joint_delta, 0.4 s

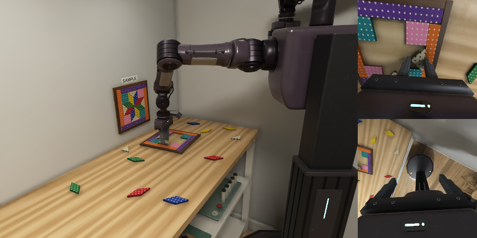R joints 164 12 -109 109 -57 67 -164, 306 27 471, 0 0 -100, 0 -100 0, 110. L joints 64 102 -99 92 -56 4 147, 262 597 37, 0 0 -100, -91 40 0, 33. Torso joints 766. Base. Camera -807 433 528, 94 8 -33, 7 -100 -4

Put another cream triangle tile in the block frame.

L494493490494515501507467 B500500500
